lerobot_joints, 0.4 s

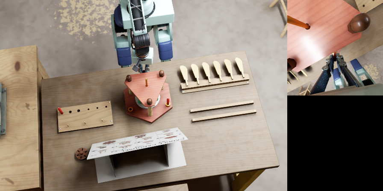R joints 29 16 25 131 -11 36 19, 379 -36 104, 0 0 -100, -25 -97 0, 11. Torso joints 395. Base. Camera 1286 -96 1747, -43 2 -90, 14 99 -4
{"j1.pos": 28.9, "j2.pos": 15.5, "j3.pos": 25.2, "j4.pos": 130.6, "j5.pos": -11.2, "j6.pos": 35.8, "j7.pos": 19.1, "grip.pos": 8, "t1.pos": 395.1, "forward.pos": 0.0, "left.pos": 0.0, "turn_left.pos": 0.0}

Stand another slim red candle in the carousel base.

{"j1.pos": 28.1, "j2.pos": 16.8, "j3.pos": 24.5, "j4.pos": 130.8, "j5.pos": -12.3, "j6.pos": 34.4, "j7.pos": 20.2, "grip.pos": 0, "t1.pos": 395.1, "forward.pos": 0.0, "left.pos": 0.0, "turn_left.pos": 0.0}
